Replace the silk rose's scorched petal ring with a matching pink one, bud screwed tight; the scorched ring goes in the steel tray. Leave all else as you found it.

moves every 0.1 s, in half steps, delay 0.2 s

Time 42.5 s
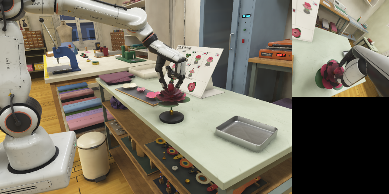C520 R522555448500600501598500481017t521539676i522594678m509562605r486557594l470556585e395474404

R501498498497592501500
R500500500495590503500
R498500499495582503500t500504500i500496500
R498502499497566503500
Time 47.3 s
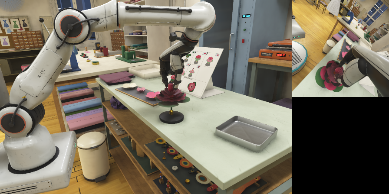C520 R521556449499600499455500589017t521540676i522594678m509561598r486558585l469556578e439491407

R497496497501588496500m500500503r500500503l500500502
R499496497501588496500m500500503r500500503l500500503
R499496497502584494500m500500502r500500503
R499498497500580494500r500500503l501500503
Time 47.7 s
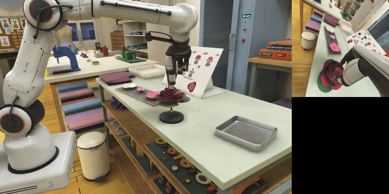C520 R521556449498600499517501598017t522540677i522595678m509561603r486557591l469556582e420480404

R496496499499574496500
R496496499499566496500m500501501
R499496497499560496500
R498498499499554496500
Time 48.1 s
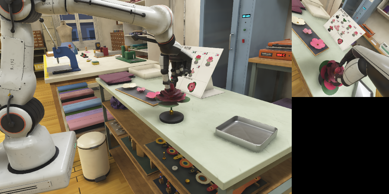C520 R521556449498600500568501573017t522540677i522595678m509561605r486557594l470555585e403475403

R498498499497552497500
R499498497497550497500
R499496497499550497500
R498498499498548499500
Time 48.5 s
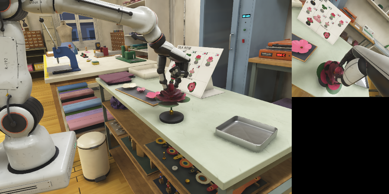C520 R521556449499600501592501540017t522540677i522595678m509562605r486557594l470556585e396474403

R498498499496550499500
R499498497496552499500
R499498497496558499500
R501498498496560499500
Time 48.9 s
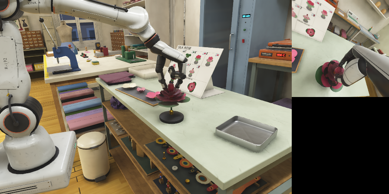C520 R521556448499600501600501503017t522540677i522595678m509562605r486557594l470556585e394473403

R501498498496570499500
R499498497496584501500
R500498500496590501500
R500500500497588501500
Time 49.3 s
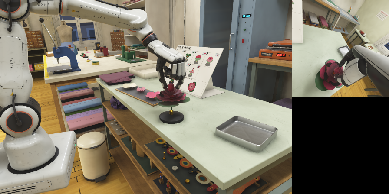C520 R521555448500600501587500450017t522540677i522595678m509562605r486557594l470556585e401475409

R498500499497586503500t500504500i500497500
R498500499497574503500t500506500i500495500
R498502499497556503500t500501500
R499500497497534503500i500495500
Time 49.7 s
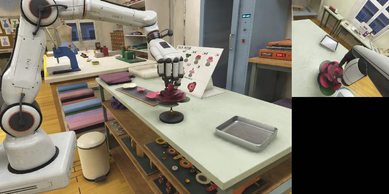C520 R521555448501600501540501408014t521542677i522592678m509562605r486557594l470556585e416481420

R499500496499518502500i500495500
R499500496499504502500i500495500
R499498497499494502500i500495500
R499498497499478502500i500495500
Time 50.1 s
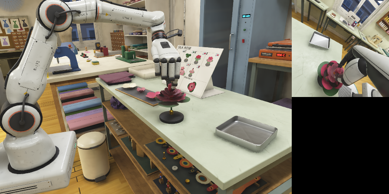C520 R521555448501600501524500403013t521540677i522587678m509562605r486557594l470556585e421484423

R499500497500460500500t500505499i500497499r500500499
R497498497501436498500t500509498i501494498m500500497r500500497l500500497
R496498499503418499500t501513497i502491497m500499495r500500496l501500496
R496498499503408499500t500512497m500500495r500500496
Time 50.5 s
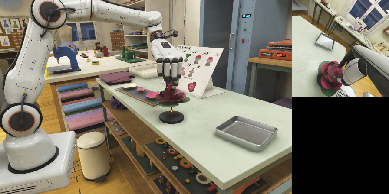C520 R522556448499600500545500411012t522541677i522584678m509562605r486557594l470556585e417482421

R496498499503408499500i501491497m500500495r500500496l501501496
R496498499503414497500m500500496r500500496
R496498499505422497500m500500496r500500496l501501497
R497498497505430497500m500500496r500501496l500501497
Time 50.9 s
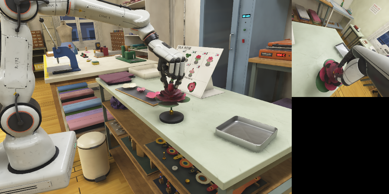C520 R522555449499600499594501467010t523543677i522585678m509562598r486557587l470556579e399474407

R497498497505440497500t499509498m500500496r499501496l500501497
R495498496503446499500m500500496r499501496l500501497
R497498497503450499500i502489497m500500496r499501497l500501497
R497498497504452499500
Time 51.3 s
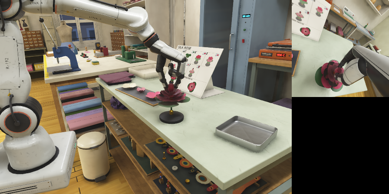C520 R521555449499600499599501514010t522544676i522586678m509563593r486558583l470558575e395474403

R497498497504452499500m500501497r500502498l500501498
R497498497504452499500
R497498497502452501500
R497498497502452501500t499508498r500502499
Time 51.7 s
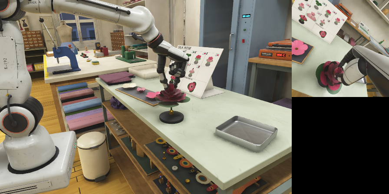C520 R521555449500600499589500545010t522544676i522586679m509563590r486559580l469559572e395474403

R498498499504446501500
R496498499504440501500
R497496497502434501500
R497496497502428501500
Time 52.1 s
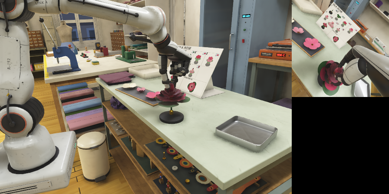C520 R521556449501600499560500580010t521544676i522586679m509564589r486561579l469559572e404475403

R499498497501422503500
R499496497501416503500
R497496497501412504500
R497496497501414504500
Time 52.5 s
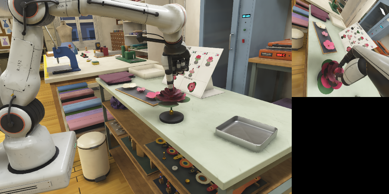C520 R521556449502600499505500600010t521544676i522586679m509564589r486561579l469559572e421481404

R499496497501418504500t500505499i501492498
R499496497501436504500t500502500i500498500
R499498497499458504500t500499500i500501500
R499498497499474504500t500498500
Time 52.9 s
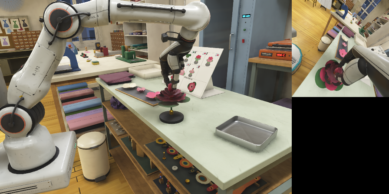C520 R521555449502600501449500586011t521544677i522587679m509564589r486561579l469559572e439491407

R498498499499488504500t500497500i500501499
Rt500497500i500502500
Rt500495500i499507499m500500503r500499502l500499502
Rt500498500i499505500m500499507r500498506l500498505
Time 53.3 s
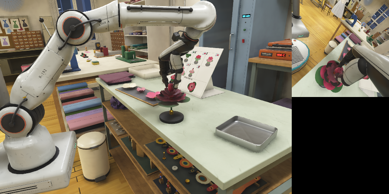C520 R521555449500600501439500579014t521541677i522589679m509564589r486561579l469559572e443495409

Rm500496508r500495507l501497508
R499498497500504500500m499499509r500498508l501499506
R499498497500518500500i500499499l501500504
R498498499500538500500m500502505r500501505l500500502
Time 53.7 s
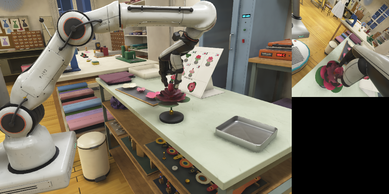C520 R521555449500600500440500580018t521539677i521595679m509560598r486557587l469556579e443495409

R498498499500558500500m500500503r500500503l500500502
R499498497501572498500m500500503r500500503l500500502
R499496497501586498500m500500503r500499502l501500502
R496496499501592496500
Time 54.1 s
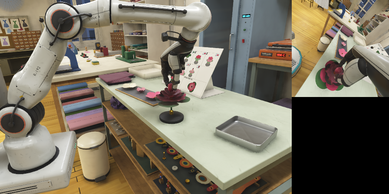C520 R521556449499600499469500595018t521539677i522594678m509562603r486558592l469557582e437490407

R497496497499588496500l501499501
R499496497499584496500l500499501
R499496497500574494500
R496496499500568494500
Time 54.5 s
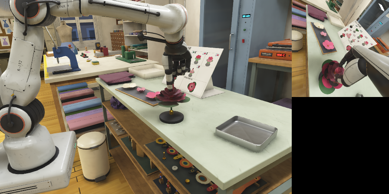C520 R521556449497600499541502591018t521539677i522595678m509562605r486557594l470556584e412477403

R498498499499562496500
R498498499499558496500
R499498497499552497500
R497496497499548497500
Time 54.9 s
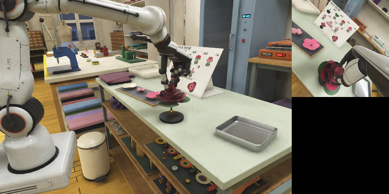C520 R521556449499600501579501561018t521539677i522595678m509562605r486557594l469555584e399474403

R499498497497548497500
R498498499497548497500
R498498499498548499500
R499496497498548499500
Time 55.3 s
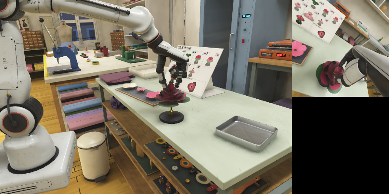C520 R521556449499600501596500528018t521539677i522595678m509562605r486557594l470555584e394473403

R499498497496550499500
R500500500496560499500
R500498500496568499500
R501498498496578501500
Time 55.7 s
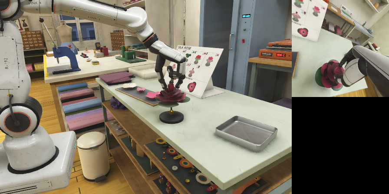C520 R521556448500600501599500488018t521539677i522595678m509562605r486557594l469555584e395474404

R499500497497588501500
R499500497497594501500
R499498497495592503500
R498500499495584503500t501505500i500497500
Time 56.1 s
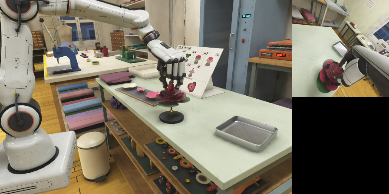C520 R521555448501600502577501437018t521539677i522595678m509562605r486557594l470555584e402475410

R500502500497572503500i500496500
R498502499499552504500t500505500i500496500
R499502497499530504500t500499500i500496500
R497500495497514503500i500496500
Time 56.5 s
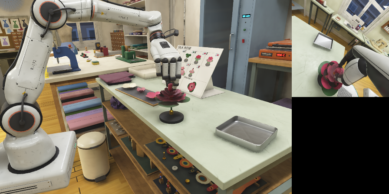C520 R521555448501600501529500404014t521541677i522592678m509562605r486557594l470555584e418482421

R497500495499504502500i500496500
R499500497500492500500i500496500
R499498497500474500500i500496500
R499498497500454500500i500495500
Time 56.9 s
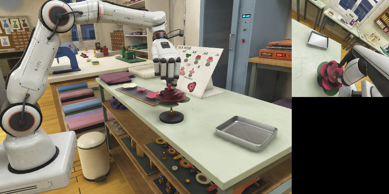C520 R521556448500600500522500402013t521540677i522587678m509562605r486557594l470555584e422484423

R499498497502432501500t500504499i500498499
R498498499503416499500t501509498i501495498m500500497r500501498l501500498
R496498499503410499500t500512497i501492497m500499495r500500496l501501496
R496496499503410499500r500500496
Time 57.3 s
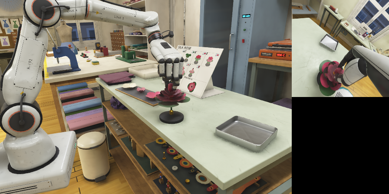C520 R522556448499600500565500424011t522541677i522585678m509562605r486557593l470555584e410478415

R496496499503416497500i502491497m500500495r499500496l501501496
R496496499505422497500m500500495r499500496l501501497
R496496499505432497500r500500496l501501497
R496496499505440497500t500508498i501490497m500500496r500501496l500501497
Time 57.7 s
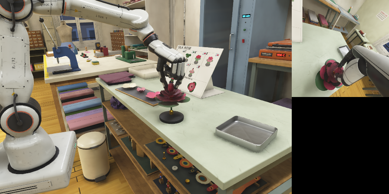C520 R521556449498600499598501479009t522543676i523586678m509562598r486557588l470557579e398474406

R496496499505446497500m500500496r500501496l500501497
R496496499504450499500
R497496497503452499500m500500496r500501497l500501497
R497496497503452499500
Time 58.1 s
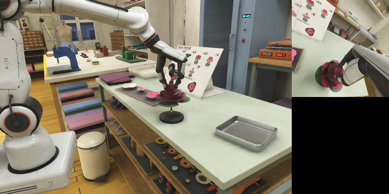C520 R521556449499600499598501518009t521543676i522586678m510562594r486558583l470558575e395474403

R496496499504452499500m500501497r500502498
R496496499504452499500
R496496499504450501500m499502499r499502498
R496496499504446501500
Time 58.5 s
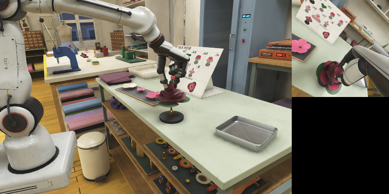C520 R521556449501600499583500556010t521543676i522586678m510563590r486559581l469559573e397474403

R498496499504442501500
R498496499502436501500
R497496497502428501500
R497494497503424503500
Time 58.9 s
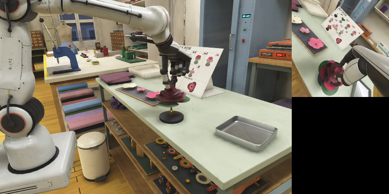C520 R521556449501600499550500586010t521543676i522586678m509564589r486560580l469559572e407476403

R497494497503418503500
R496496499501414503500
R497494497501414504500i502488497r500501499
R499496497501418504500t500506499i501491498
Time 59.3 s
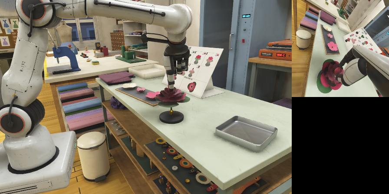C520 R521556449502600500491500600010t521543676i522586678m509564589r486560580l469559572e425483404

R498496499501434504500t500502499i500497499r500500499
R498496499499452504500t500499500i500500499r500499500
R499496497499472504500t500498500i500501499
R499498497499486504500t500498500i500501500
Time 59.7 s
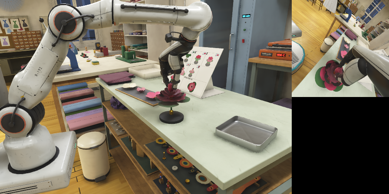C520 R521556449502600501447500585011t521543676i522587678m509564589r486561579l469559572e438491407

Rt500497500i499502500
Ri500502500
Rt501500500
Rt501500500i500503500m500499502r500500502l500499502
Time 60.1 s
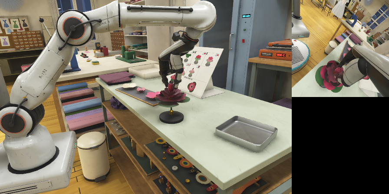C520 R521555449500600501439500579016t521540676i522590678m509564589r486560580l469559572e443495409

R498498499500502500500m500501505r500499502l501497504
R498498499500518500500m500500507r500498508l501497507
R498498499500536500500t500499501m500496508r500498506l501499505
R496496499500556500500m500498509l500500503
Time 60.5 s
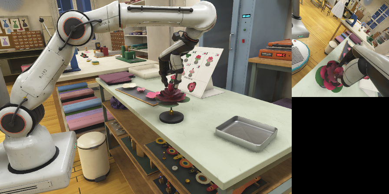C520 R521556449500600500441500581017t521540676i522593678m509564593r486559582l469557575e443495409

R499498497500572500500m500500507r500500503l500500502
R499496497501582498500m500502505r500500503l500500502
R499496497501590496500m500500503r500500503l501500502
R497496497499588496500m500500502r500500503l501500502
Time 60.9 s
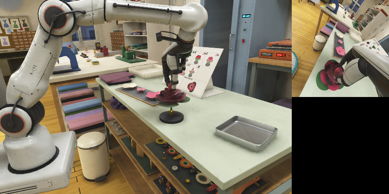C520 R521556449498600499491501600017t521539677i522594678m509562603r486558589l469556581e428484405

R499496497499584496500r500500503l501500503
R498496499500576494500r500500503
R498496499500570494500l500500502
R497498497499562496500
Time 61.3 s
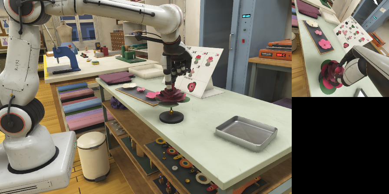C520 R521556449498600500552501586017t521539677i522594678m509562605r486557593l470556584e409476403

R499498497499558496500
R499498497499554496500
R498498499499550497500
R498498499496548499500
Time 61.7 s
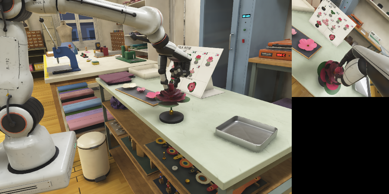C520 R521556449499600501584500554017t521539677i522594678m509562605r486557594l470556585e398474403

R498498499496548499500
R498498499499548497500
R499496497499548497500
R499498497496550499500
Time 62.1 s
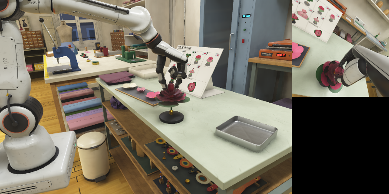C520 R521556449499600501598501520017t521539677i522594678m509562605r486557594l470556585e394473403

R499498497496558501500
R499498497496566499500
R501498498496574499500
R501500498497584501500
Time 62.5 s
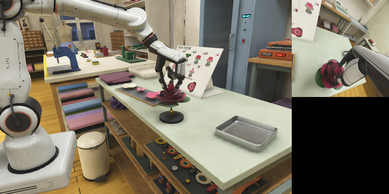C520 R521555448499600501598501483017t521539677i522594678m509562605r486557594l470556585e395474404

R501498498497592501500
R498498499495594503500
R498500499495590503500t500504500i499497500
R498502499497576503500t500506500i500495500
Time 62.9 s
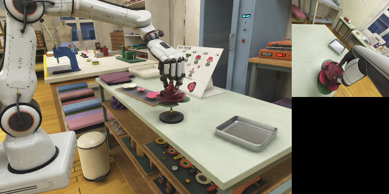C520 R521555448501600502568501426017t521539677i522594678m509562605r486557594l470556585e405476412

R498502499499558504500t500501500i500495500
R499502497499538504500i501494500
R499502497497520501500i500495500
R499500497i501495500
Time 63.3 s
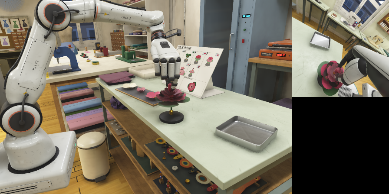C520 R521555448501600501522501402013t520541677i522589678m509562605r486557594l470556585e420483422

R499498497499494502500t501503499i500499499
R499498497501480503500t501507498i501495498m500500499r500500498l501500499
R499498497500462500500t501511497i501492497m500499495r500500496l501500496
R499498497501440498500t500512497i501490497r500500496
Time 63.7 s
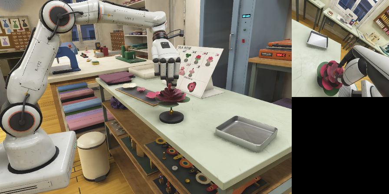C520 R521556448500600500524500403011t521541677i522586678m509562605r486557594l470556585e422484423

R499496497503420499500m500500495r500500496l501501496
R499496497503410499500m500500495r500500496l501501496
R497498497503408499500r500500496
R496498499503412497500m500500496r500501496l500500497
